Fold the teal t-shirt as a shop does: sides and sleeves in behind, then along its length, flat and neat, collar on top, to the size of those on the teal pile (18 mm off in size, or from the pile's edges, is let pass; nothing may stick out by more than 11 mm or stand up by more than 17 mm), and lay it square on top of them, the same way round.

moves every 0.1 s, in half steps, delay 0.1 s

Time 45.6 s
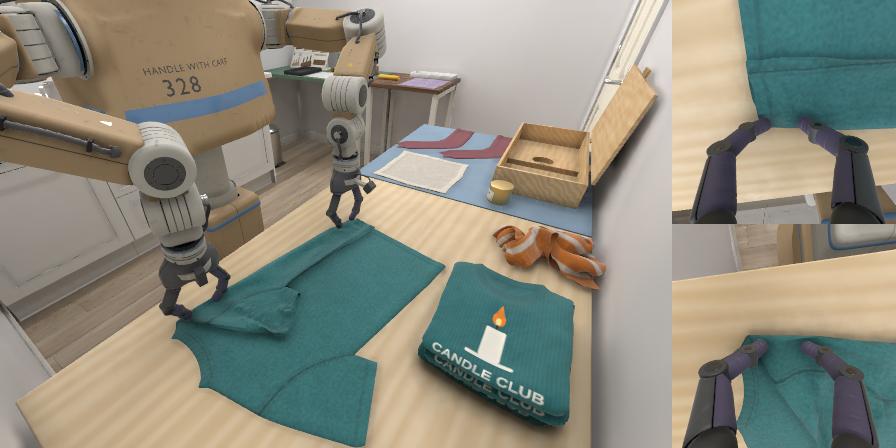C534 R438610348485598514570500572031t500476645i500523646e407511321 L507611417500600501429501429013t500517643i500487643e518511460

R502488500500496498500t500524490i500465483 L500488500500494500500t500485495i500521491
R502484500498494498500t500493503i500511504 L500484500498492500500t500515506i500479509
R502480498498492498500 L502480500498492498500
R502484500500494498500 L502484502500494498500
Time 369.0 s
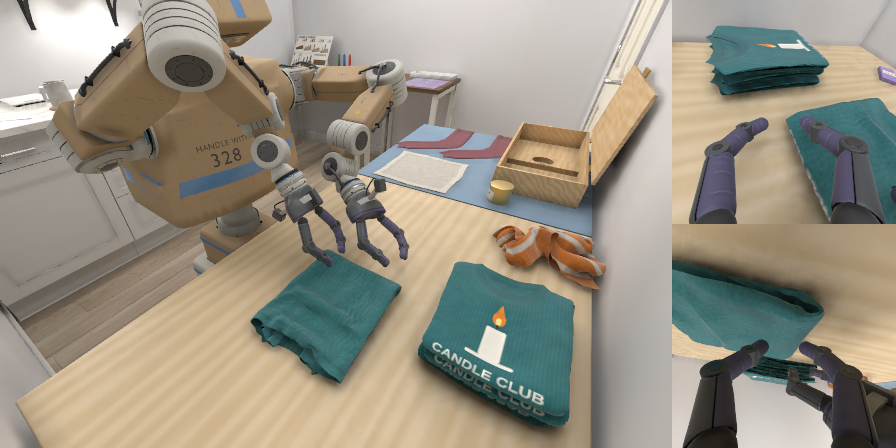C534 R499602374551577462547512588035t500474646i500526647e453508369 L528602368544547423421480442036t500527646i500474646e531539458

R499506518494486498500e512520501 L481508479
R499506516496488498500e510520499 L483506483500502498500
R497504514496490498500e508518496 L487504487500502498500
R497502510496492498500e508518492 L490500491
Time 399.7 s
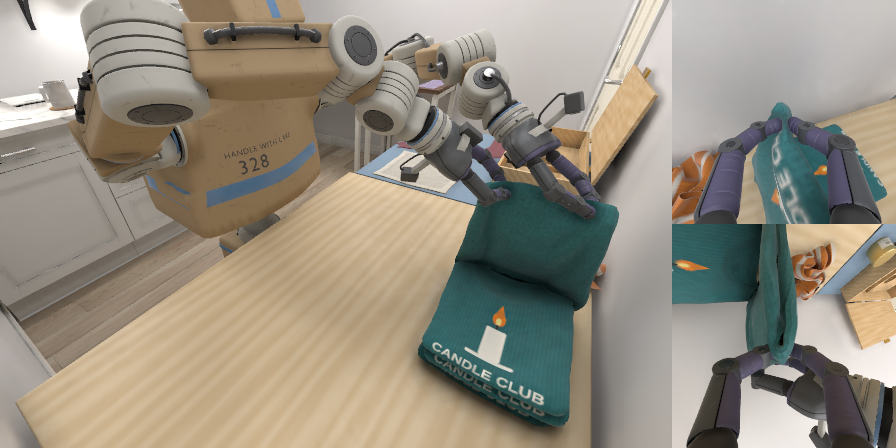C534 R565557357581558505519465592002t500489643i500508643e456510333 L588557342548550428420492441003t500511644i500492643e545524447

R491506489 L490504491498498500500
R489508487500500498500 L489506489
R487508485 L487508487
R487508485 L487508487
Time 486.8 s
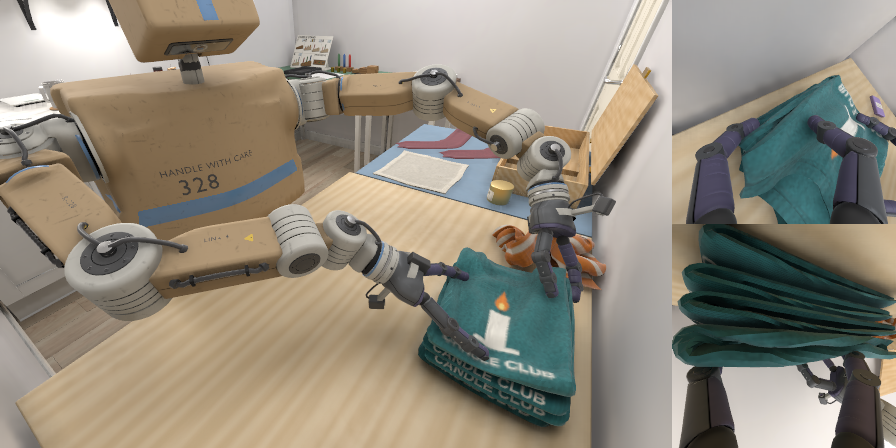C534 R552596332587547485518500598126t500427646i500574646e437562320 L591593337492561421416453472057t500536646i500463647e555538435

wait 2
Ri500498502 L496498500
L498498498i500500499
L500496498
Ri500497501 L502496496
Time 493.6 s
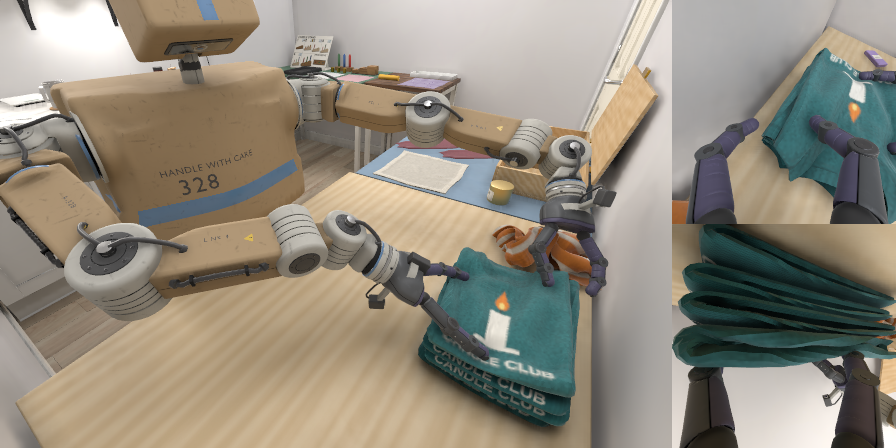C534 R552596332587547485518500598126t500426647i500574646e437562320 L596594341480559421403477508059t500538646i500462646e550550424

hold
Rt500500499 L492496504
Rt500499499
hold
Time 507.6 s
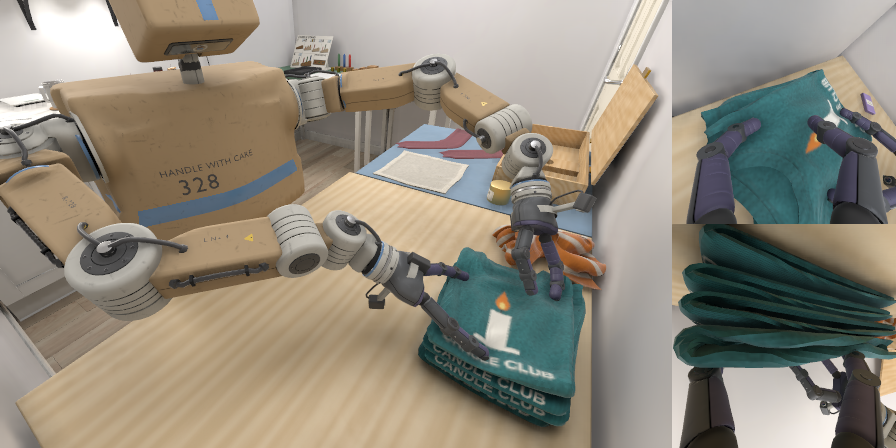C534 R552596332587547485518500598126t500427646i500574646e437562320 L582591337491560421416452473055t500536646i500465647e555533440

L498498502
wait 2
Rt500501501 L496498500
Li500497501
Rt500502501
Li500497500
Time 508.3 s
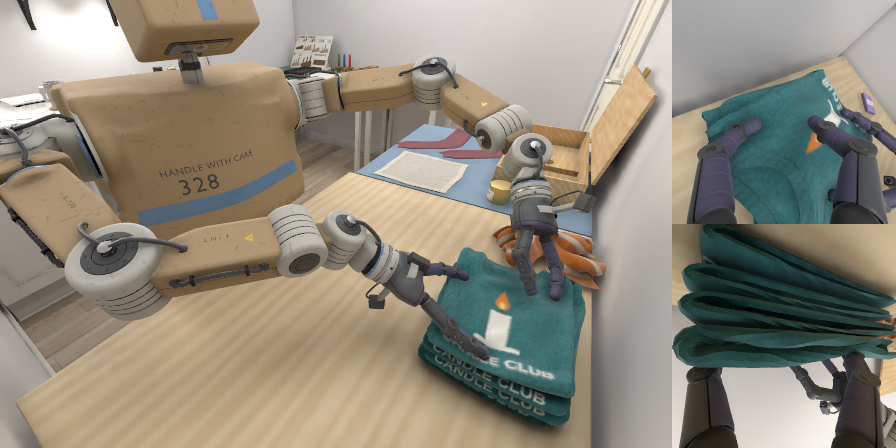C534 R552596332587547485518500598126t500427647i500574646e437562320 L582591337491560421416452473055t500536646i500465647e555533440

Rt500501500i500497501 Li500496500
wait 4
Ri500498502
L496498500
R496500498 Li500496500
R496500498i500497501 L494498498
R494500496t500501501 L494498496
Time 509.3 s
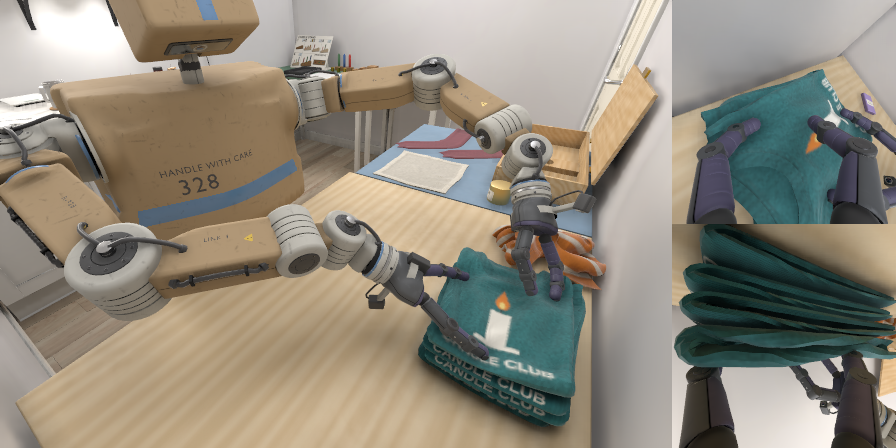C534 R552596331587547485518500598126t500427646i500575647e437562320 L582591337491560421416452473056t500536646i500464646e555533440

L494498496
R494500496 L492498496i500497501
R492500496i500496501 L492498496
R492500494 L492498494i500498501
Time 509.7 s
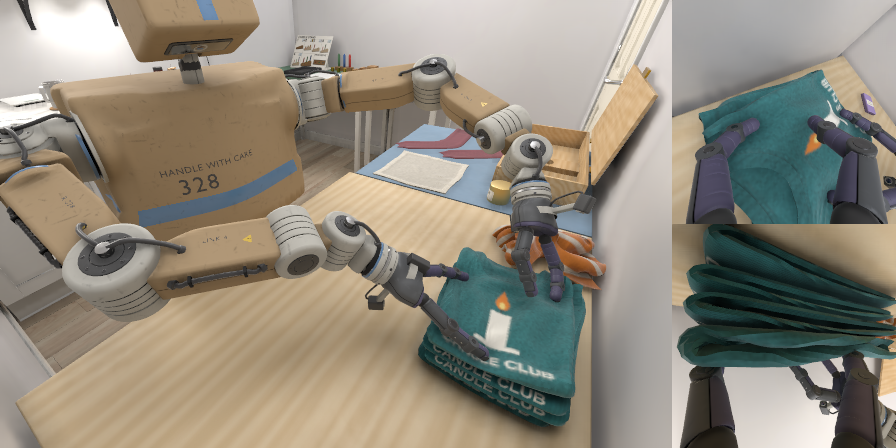C534 R552596331587547485518500598126t500428647i500575647e437562319 L581591336492560421416452473057t500536646i500462646e555533439

Rt500499499 L492500494
R494500494t500498499
L492500498i500499500
R494500496t500498499 Li500500501
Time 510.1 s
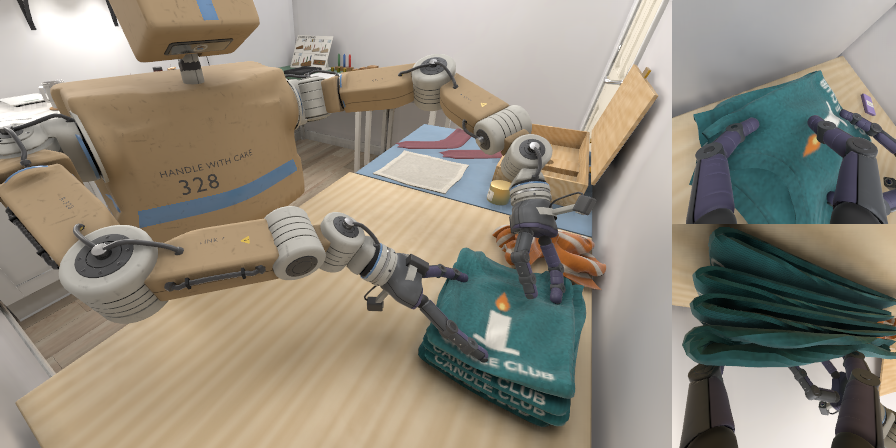C534 R551596330587547485518500598126t500427647i500575646e436562319 L581591335492560421416453473058t500536646i500462647e555533438

R494500496 L494500498
Ri500495502 Li500501500
L494500498
hold
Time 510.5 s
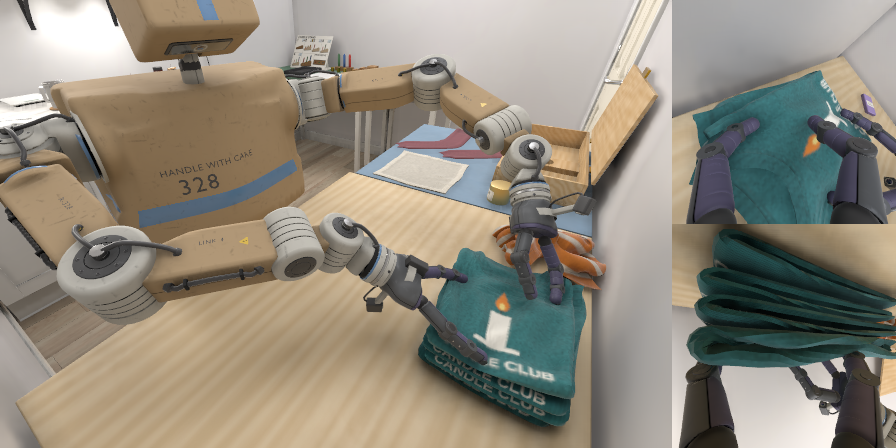C534 R551596330587547485518499598126t500426646i500575646e436562318 L581591335492560421416453473056t500536646i500463646e555533438

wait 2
Rt500500501i500495502 Li500501501
Rt500501501
hold
Rt500501500
hold
Rt500499499i500494502
L494496500i500500499
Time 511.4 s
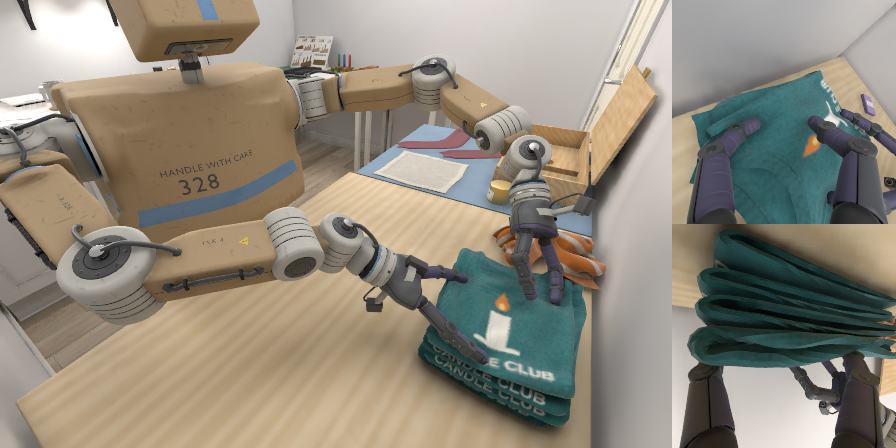C534 R551596330587547485518499598126t500426646i500574647e436562318 L581591335492560421416453473056t500536646i500464647e555533438

Rt500499499 L494492500
L496484500
L498478500
L498474502
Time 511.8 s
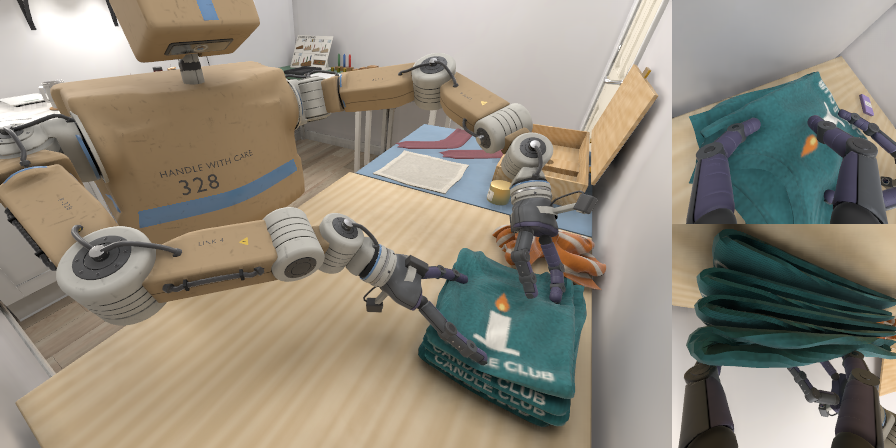C534 R551596330587547485517499598126t500426646i500574647e436562318 L581589334491560421416452473056t500536646i500464646e555532438

Rt500501501i500495502 L498476502
L502478502
L504484502
Rt500501501 L510488503
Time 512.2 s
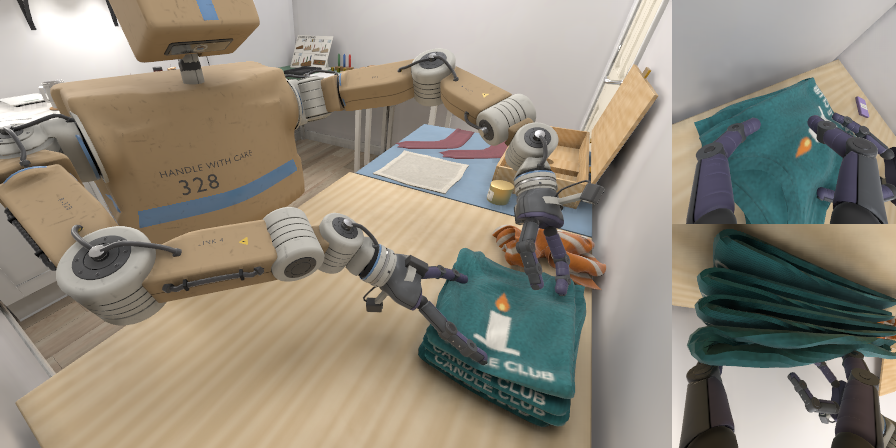C534 R551596330587547485518499598126t500426646i500574647e436562318 L582585335491560421416452473056t500536646i500464646e554530439

Ri500496501 L520490503
Rt500501500 L528492506
L532494506
Rt500500499 L532494506
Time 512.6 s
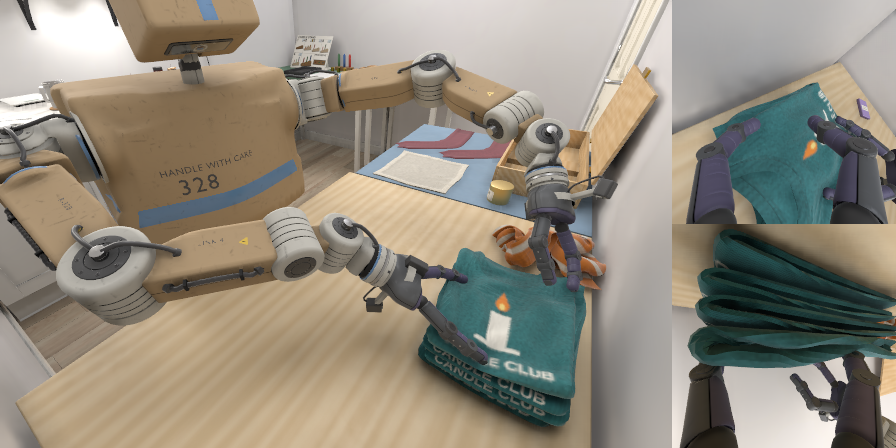C534 R551596330587547485518499598126t500427647i500574646e436562318 L588584336491560421417452473056t500536646i500464646e554532436

Rt500499500 L528496504
Ri500495502 L524500501
L524504501
L520508501
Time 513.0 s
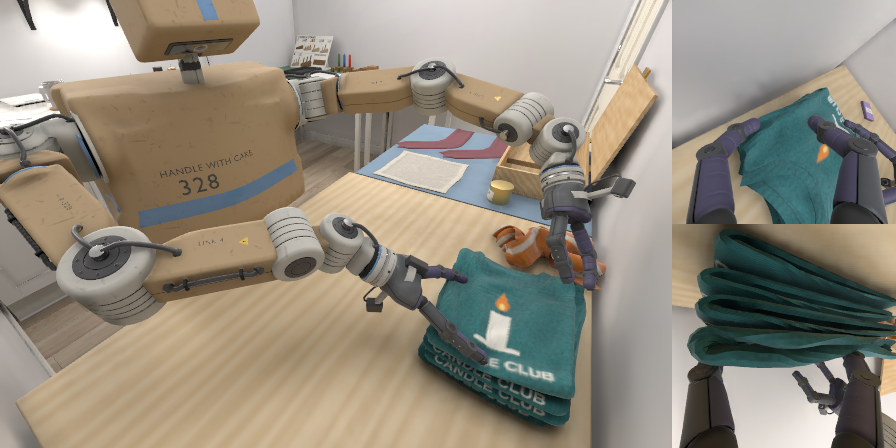C534 R551596330587547485518500598126t500426647i500574646e436562318 L594585336491560421416452473056t500536646i500464646e553535431

L514510501
L506510500
Rt500500499 L500510502
Rt500499499i500496502 L496512502
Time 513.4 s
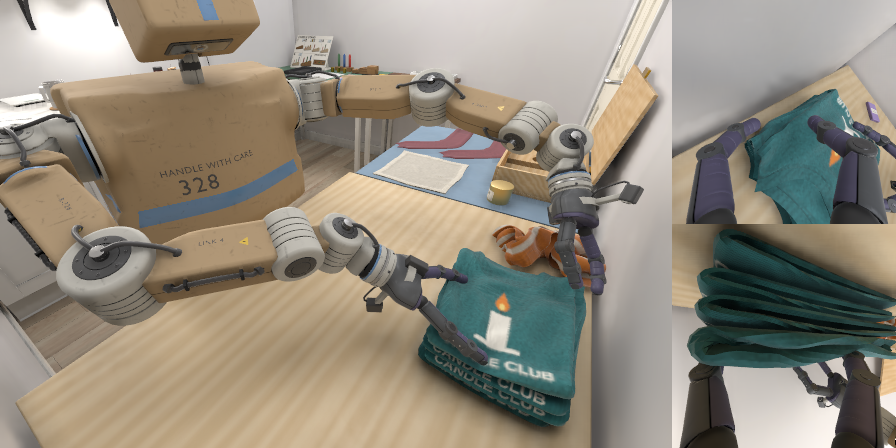C534 R551596330587547485518499598126t500426646i500574646e436562318 L597588336491560421416452473056t500536646i500464646e552539428

L496514502
L494516502
L494516502
L494512502
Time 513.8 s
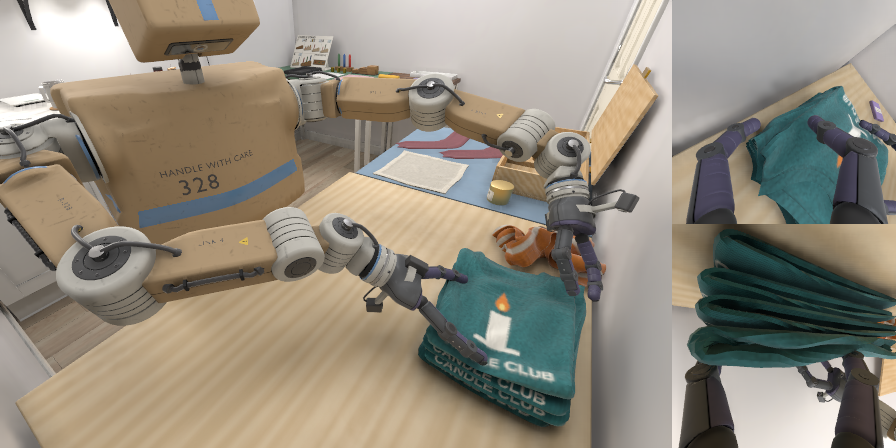C534 R551596330587547485518499598126t500426646i500574647e436562318 L597592336491560421416452473056t500536646i500464646e552542427

Rt500501501 L494506502
L494502504
hold
hold
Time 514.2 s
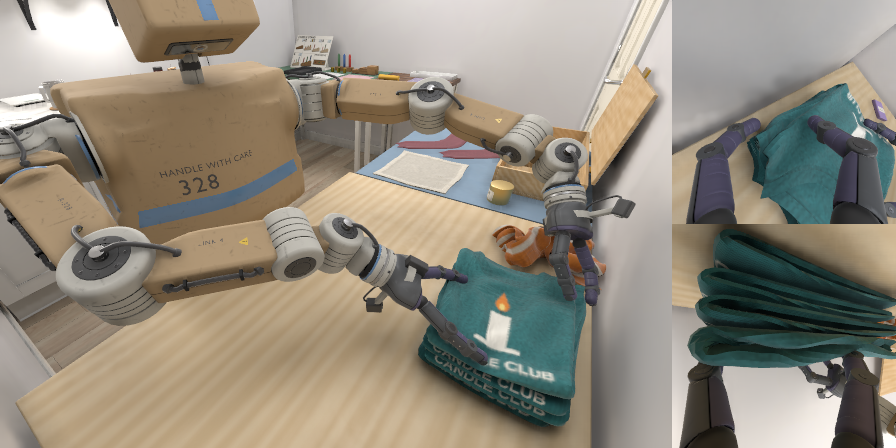C534 R551596330587547485518499598126t500426647i500574647e436562318 L597593336491560421416452473056t500536646i500464646e552543427

hold
hold
hold
Rt500499499 L492496504
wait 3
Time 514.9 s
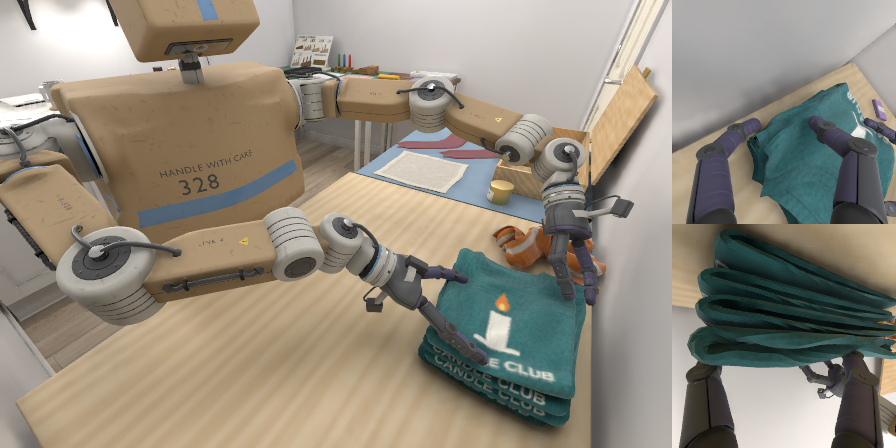C534 R551596330587547485518499598126t500425646i500574647e436562318 L597593336491560421416452473056t500536646i500464646e552542428

hold
L492494504
Ri500495501 L490494507
Rt500501500 L489496511
L487496511
Rt500501501 L485496509
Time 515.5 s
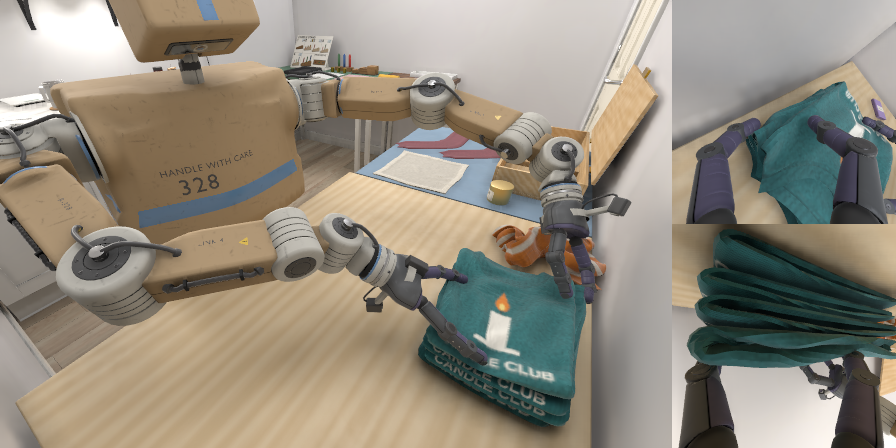C534 R551596330587547485518499598126t500426646i500573646e436562318 L596593337491560421416452473056t500536646i500464646e554540431

Rt500501501i500496502 L485496509500500498500
L485496509
L486496505
L486496501
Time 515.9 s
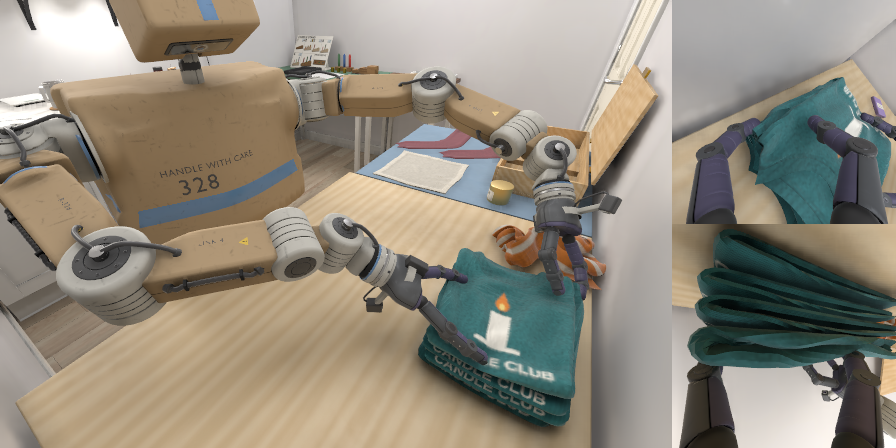C534 R551596330587547485518499598126t500427647i500574647e436562318 L594593339492560421416453473056t500536646i500464646e555538435

L486496497
L488496493
L489496489
L489496487
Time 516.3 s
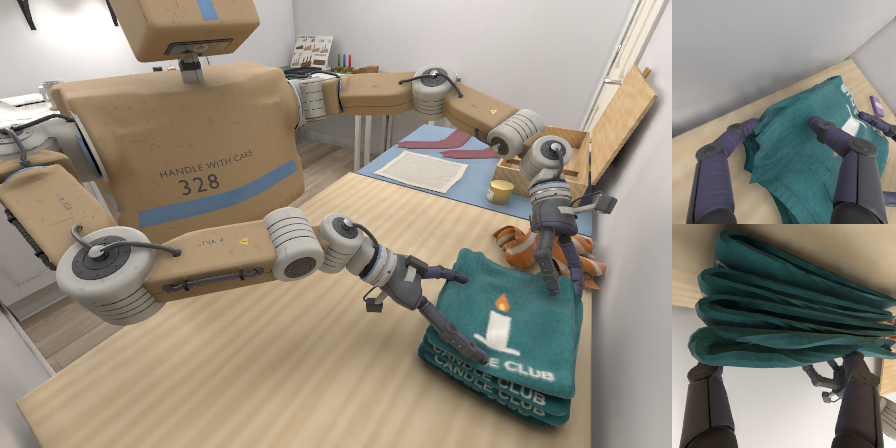C534 R551596330587547485518499598126t500427647i500574647e436562318 L592593338492560421416453473056t500536646i500464646e554538435

L489496485
L489496485
L489496485
L489496485
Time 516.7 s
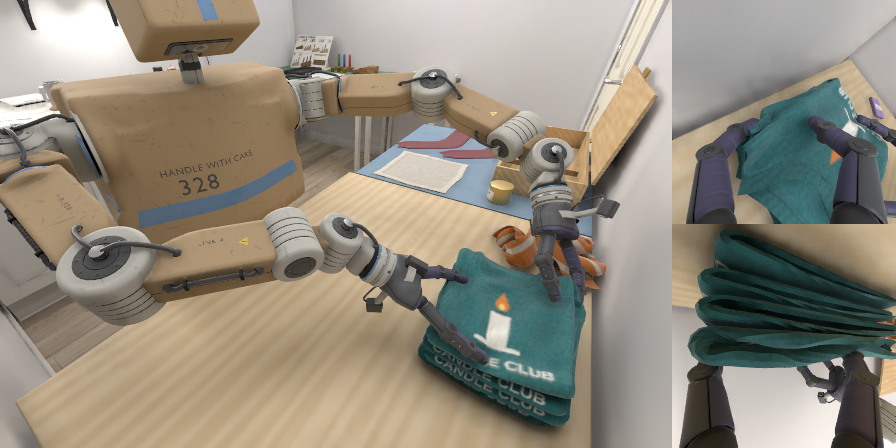C534 R551596330587547485518499598126t500427647i500574647e436562318 L590593334492560421416453473056t500536646i500464646e554538432

L489498485
L487496487
Rt500499500 L487496487
L487496487i500500501
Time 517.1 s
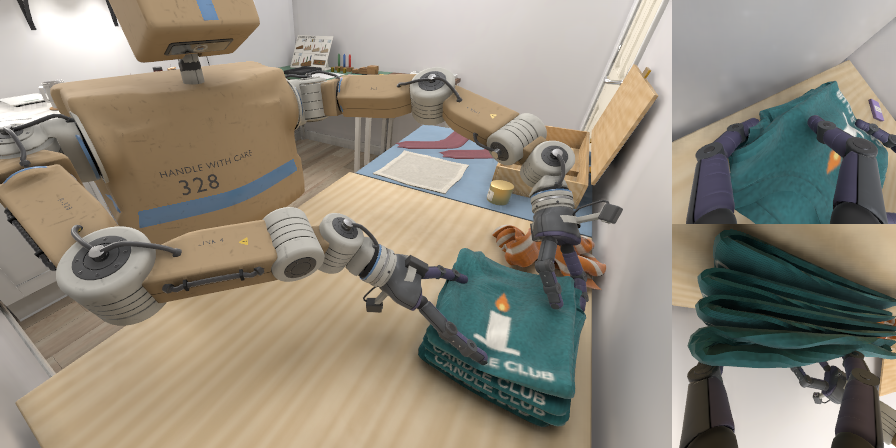C534 R551596330587547485518499598126t500427647i500574647e436562318 L589593331492560421416453473056t500536646i500464646e553539429

L487498487
L485498487
L485496487
L487496487
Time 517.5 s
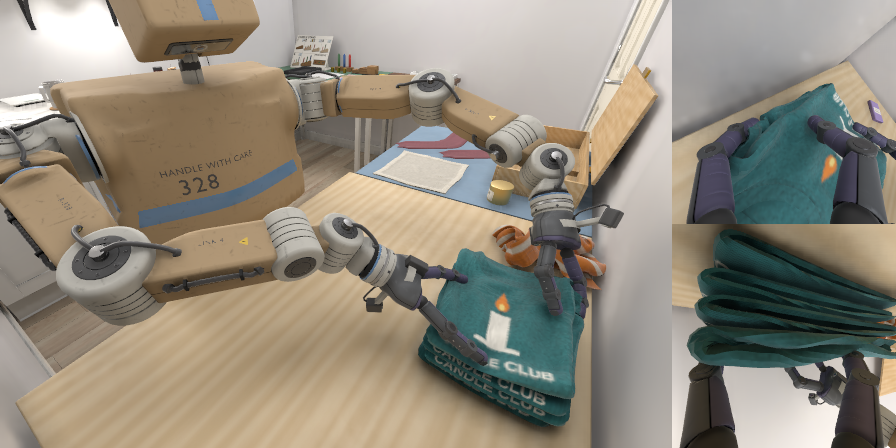C534 R551596330587547485518499598126t500426647i500574647e436562318 L587593328492560421416453473056t500536646i500464647e552539427

Rt500500499 L487496487
Rt500499499 L487498487i500501499
L487498487
L487496487
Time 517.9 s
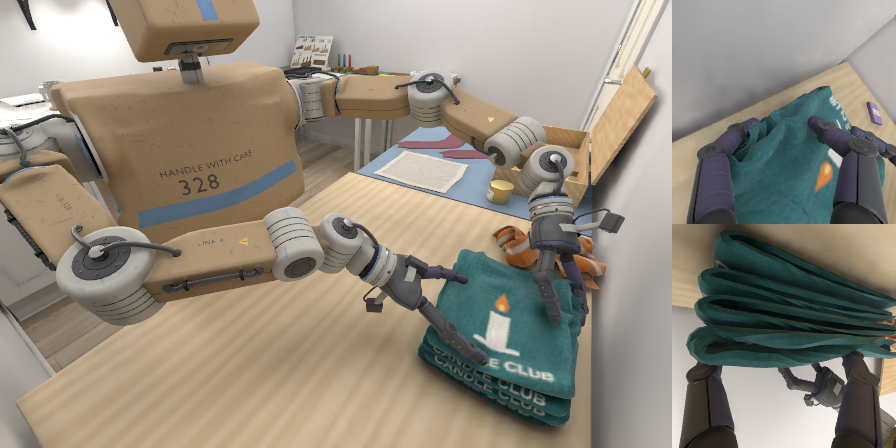C534 R551596330587547485518499598126t500425646i500574647e436562318 L585593325492560421416453473056t500536646i500464647e551539425

Rt500500501 L485496487
Ri500497501 L485496487
Rt500501500 L487496489
L487496487
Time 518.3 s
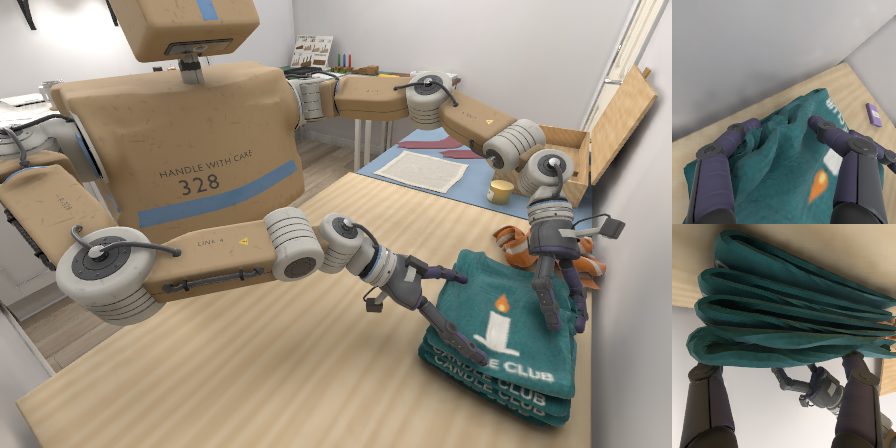C534 R551596330587547485518499598126t500425646i500574647e436562318 L583593322492560421416453473055t500536646i500464646e549539423

L485496487i500500501
L483496485
L485496485
L485496485
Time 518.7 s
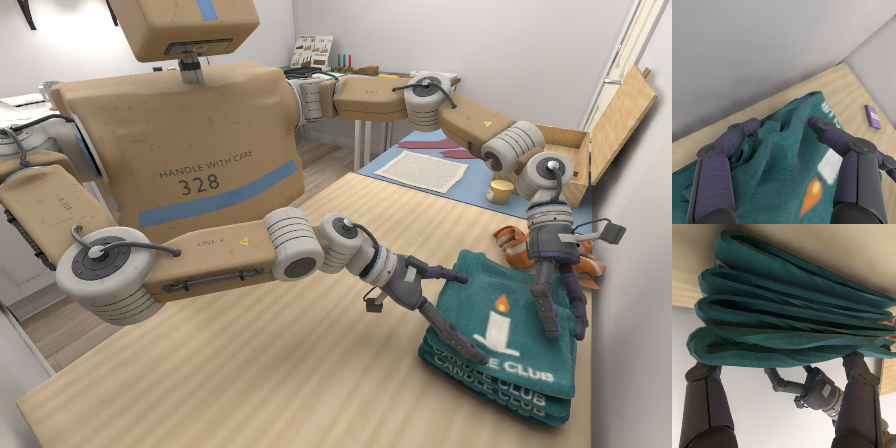C534 R551596330587547485518499598126t500425646i500574647e436562318 L581593319492560421416453473056t500536646i500464647e548540420

L489496489
L492496492
L496498492
L498496492
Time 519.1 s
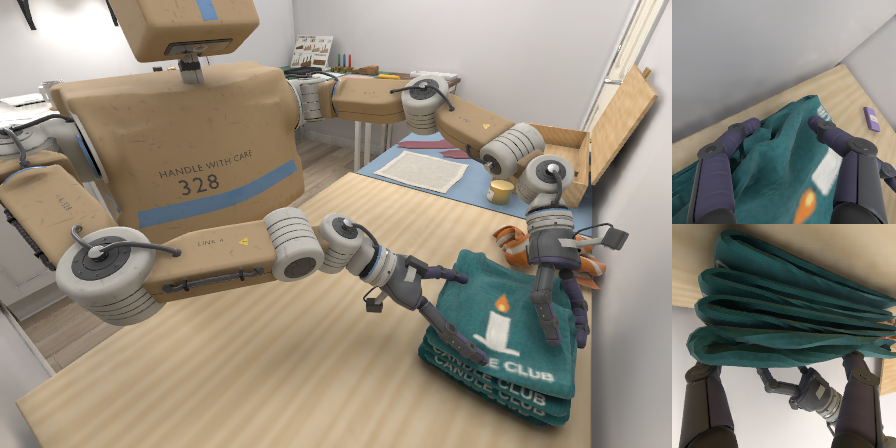C534 R551596330587547485518499598126t500425646i500574647e436562318 L579593316492560421416453473056t500536646i500464647e546541417

L500496494
L500494494
L502494496
L498494498
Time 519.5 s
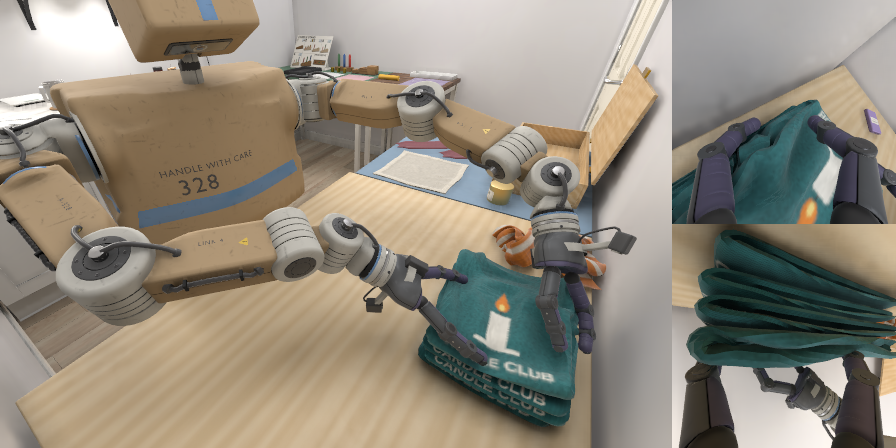C534 R551596330587547485518499598126t500425646i500574647e436562318 L581593314491560421416453473056t500536646i500464647e543544413

L496494500
L496496502
hold
Rt500500501
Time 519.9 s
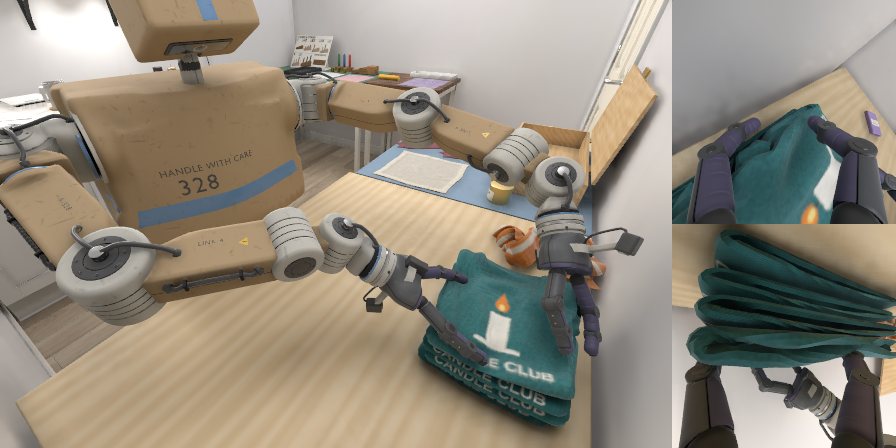C534 R551596330587547485518499598126t500425646i500574647e436562318 L581593313492560421416453473056t500536646i500464647e542545411

L494496504
hold
hold
hold
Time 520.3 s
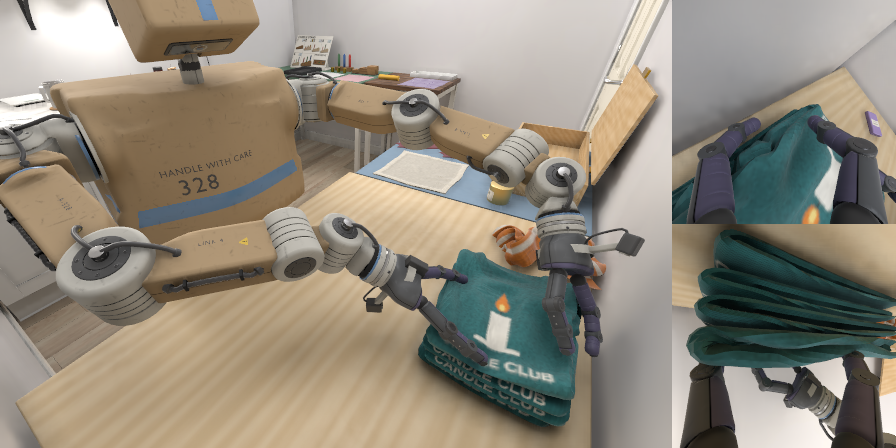C534 R551596330587547485518499598126t500425647i500574647e436562318 L581593313492560421416453473056t500536646i500464647e541546411

Rt500500499
L492496506
hold
hold
hold
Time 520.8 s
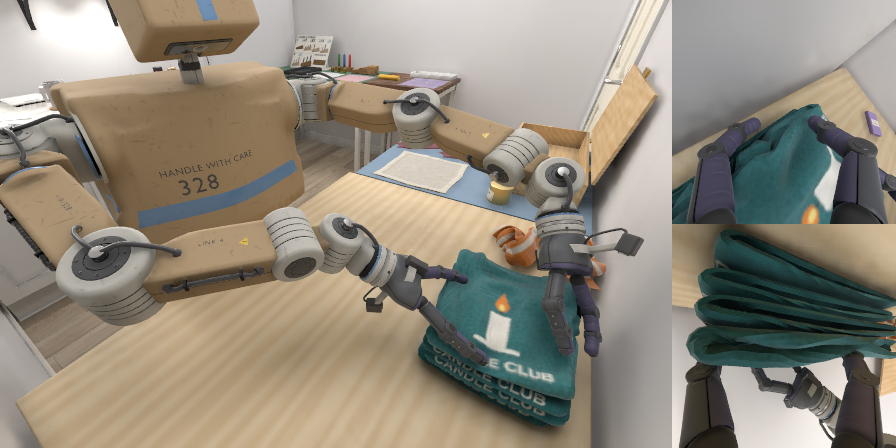C534 R551596330587547485518499598126t500425646i500574647e436562318 L581593313492560421416453473056t500536646i500464647e542545411

hold
Ri500497502
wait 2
Ri500497501 L494496506
hold
L494490506
L494484504
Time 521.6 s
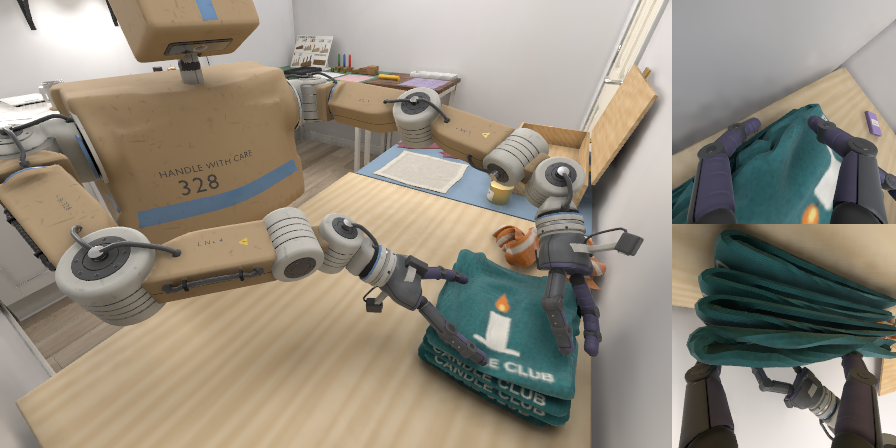C534 R551596330587547485517499598126t500425646i500574647e436562318 L581592313492560421416453473056t500536646i500464647e542544412

L496474504
L496470504
L496468506
Ri500498500 L496472508
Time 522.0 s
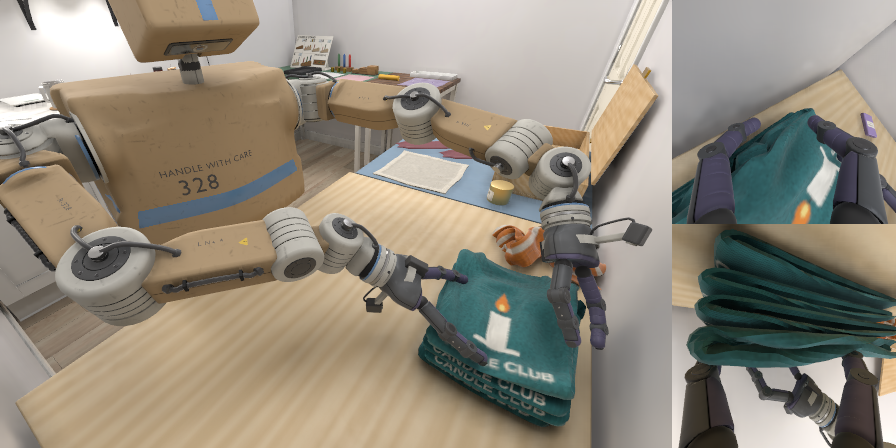C534 R551596330587547485517499598126t500425646i500574647e436562318 L582587313492560421416453473056t500536646i500464647e542542411

L500476508
L501478510
L503480516
L508482527
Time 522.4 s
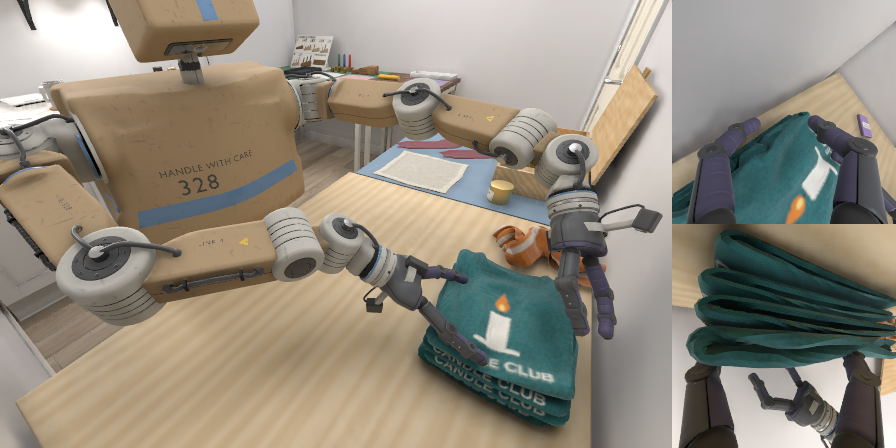C534 R551596330587547485518499598126t500425646i500574646e436562318 L583583315492560421416453473056t500536646i500464647e543540412

Ri500497501 L514484537500498500500
L516484541
L517488543
L516492541
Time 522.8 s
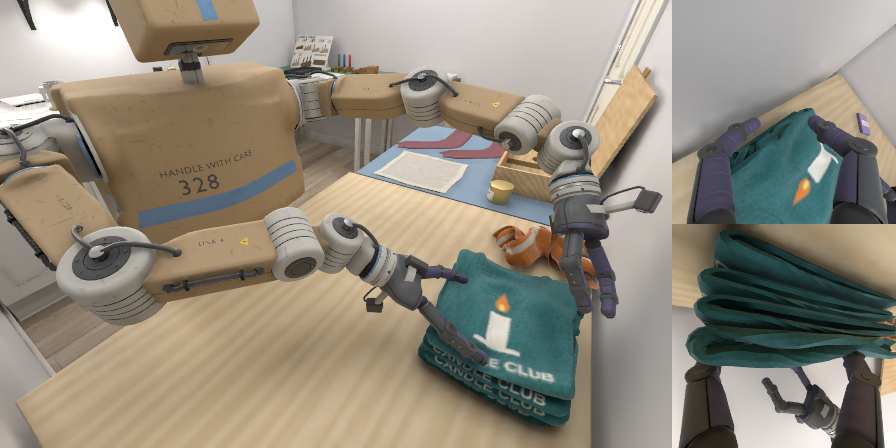C534 R551596330587547485518500598126t500425646i500574646e436562318 L588581322492560421416453472056t500536646i500464647e547536420

L516494539
Ri500498502 L514496537
L512498535
L512498535
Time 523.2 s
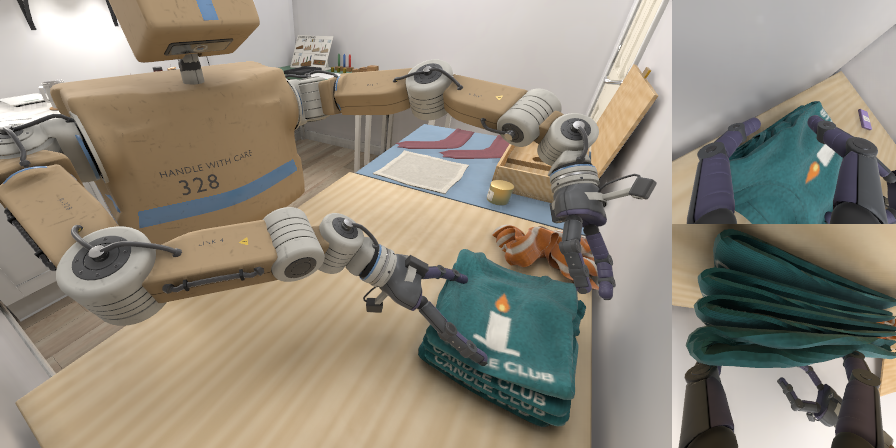C534 R551596330587547485518500598126t500425646i500574647e436562318 L592581329492560421416453472056t500536646i500464647e550534426

Ri500497501 L512498535
L512500535
L512502535
L508504529
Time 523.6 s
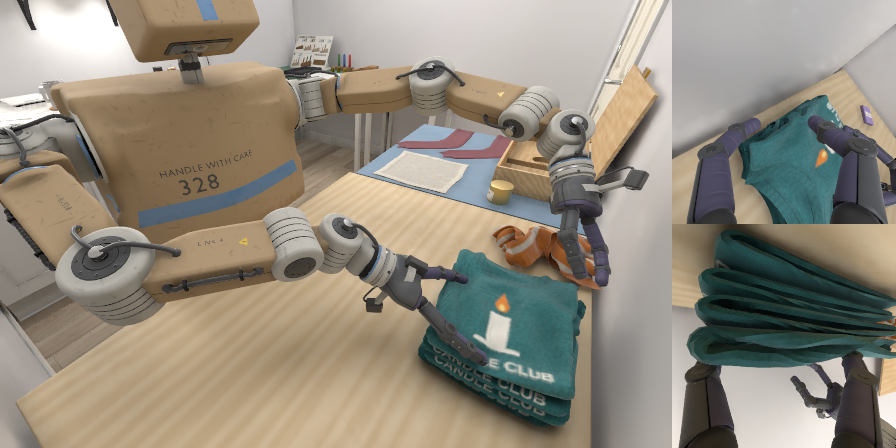C534 R551596330587547485518499598126t500425646i500574647e436562318 L595581336492560421416453472056t500536646i500464647e553534431

L505502522
L501502514
hold
hold
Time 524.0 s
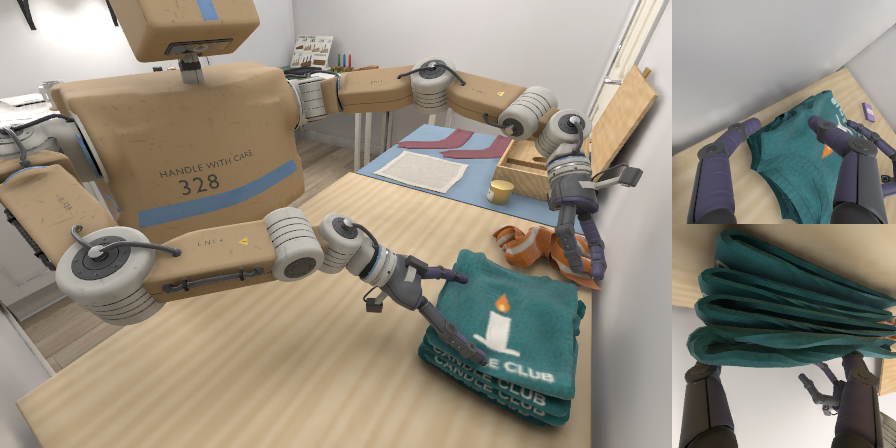C534 R551596330587547485518499598126t500425646i500574647e436562318 L597582339492560421416453472056t500536646i500464647e554534434

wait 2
Ri500497500
L496496500
hold
L496496500
hold
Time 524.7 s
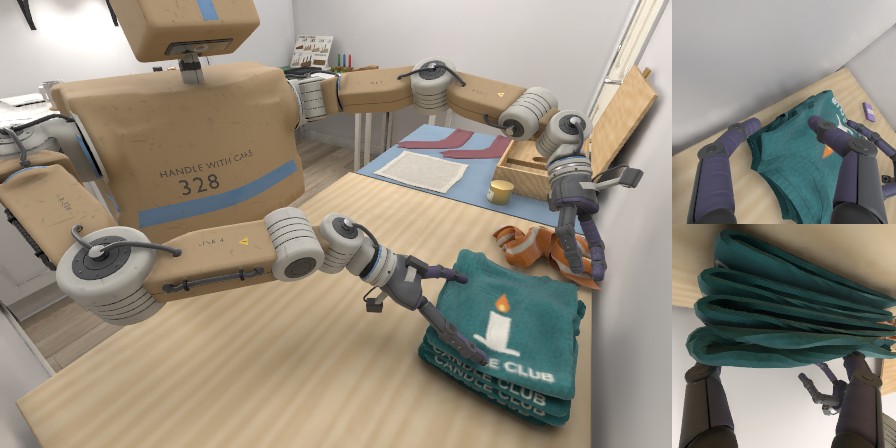C534 R551596330587547485518499598126t500425646i500574646e436562318 L597582339492560421416453472056t500536646i500464647e553534433

hold
Ri500497502
hold
Ri500497502
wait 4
L494496500
L492496496
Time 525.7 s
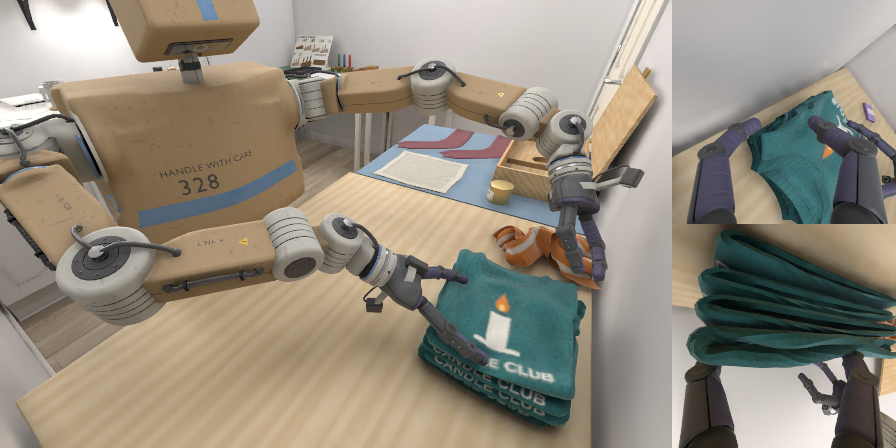C534 R551596330587547485518499598126t500425646i500574647e436562318 L597582339492560421416453472056t500536646i500464647e553534433

L489496487
L485494483
L483494479
L483494477500502500500
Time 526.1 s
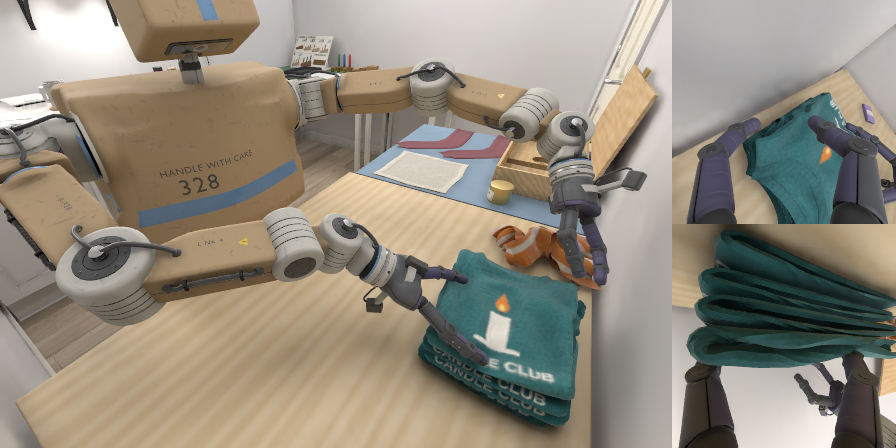C534 R551596330587547485518499598126t500425646i500574647e436562318 L595582335492560421416453472056t500536646i500464647e552534430

L481496475
L479496475
L481496475
L481496475
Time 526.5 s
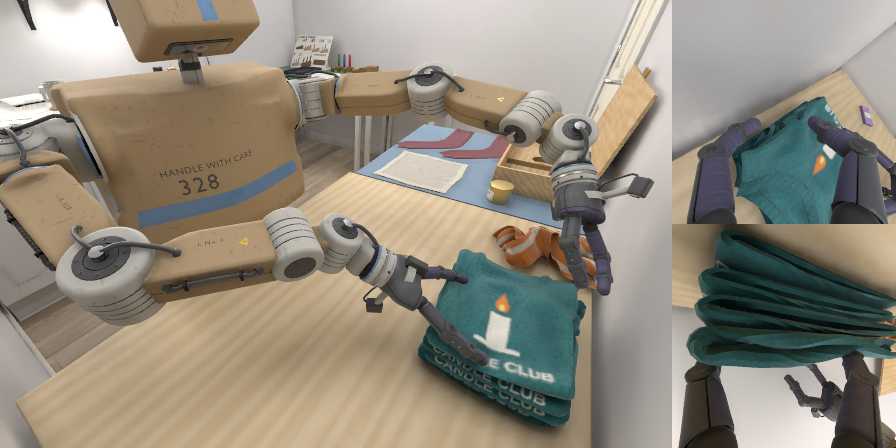C534 R551596330587547485518499598126t500425646i500574647e436562318 L593582330491561421416452473056t500536646i500464647e550536425

L479496475
L477496477
Ri500497501 L477496477
L477498477
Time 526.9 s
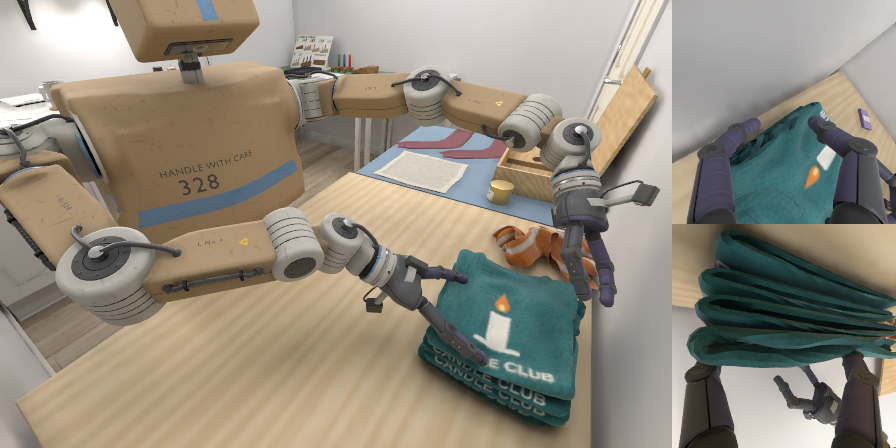C534 R551596330587547485518499598126t500425646i500574647e436562318 L589582324491560421416452473056t500536646i500464647e548537420

L477500475
L476500472
L474502472
L473506474
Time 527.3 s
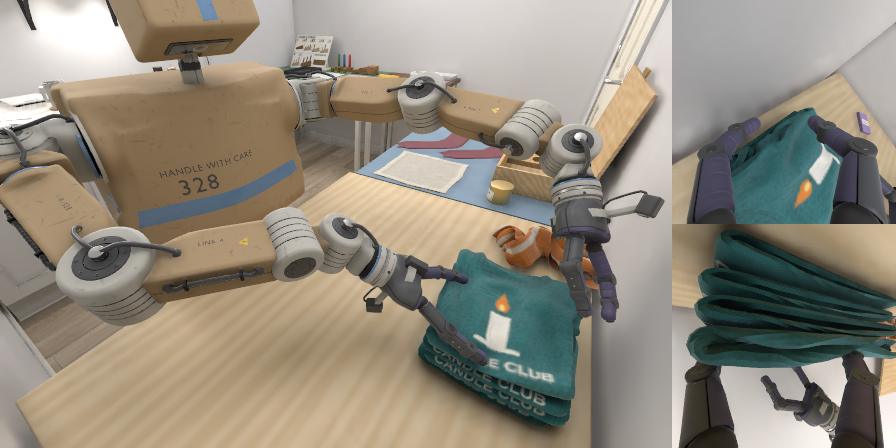C534 R551596330587547485518499598126t500425646i500574647e436562318 L586582318491561421416452473056t500536646i500464647e544539414

L473506476
L475508480
L479510487
L482514493
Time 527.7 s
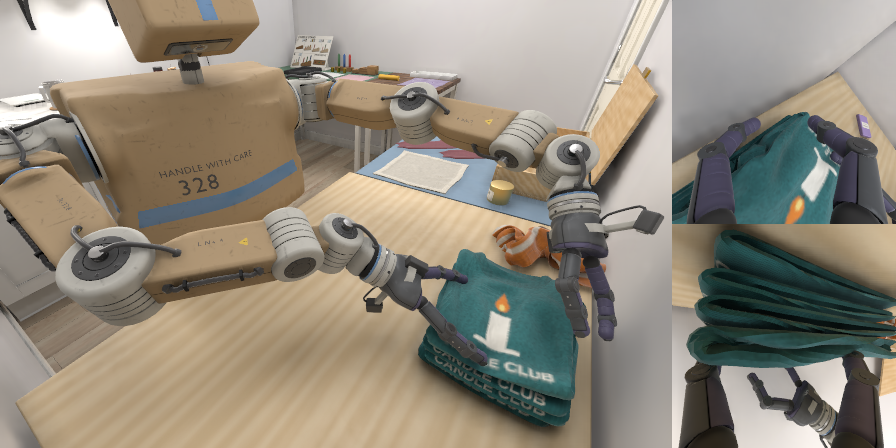C534 R551596330587547485518499598126t500425646i500574647e436562318 L582585313491560421416452473056t500536646i500464647e540543409

L486518497
L488522497
L488524499
L486520501e502516504
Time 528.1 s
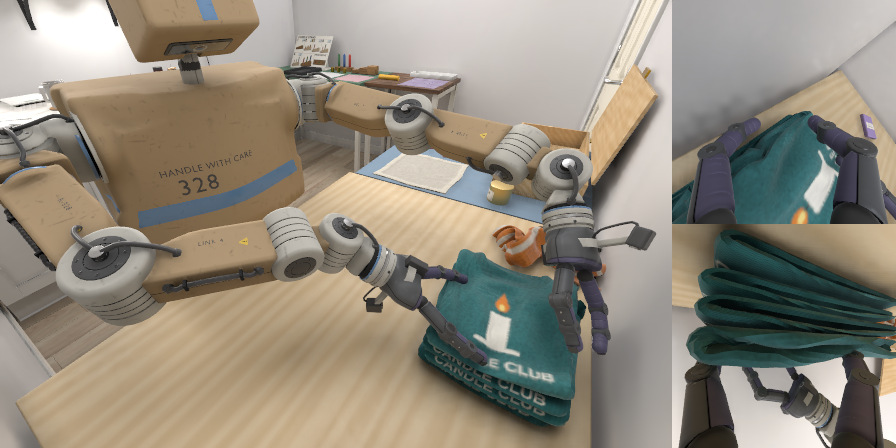C534 R551596330587547485518499598126t500425646i500574647e436562318 L581590311491560421416453473056t500536646i500464647e537548406

L488514507
L489506511
L487502513
L485498515
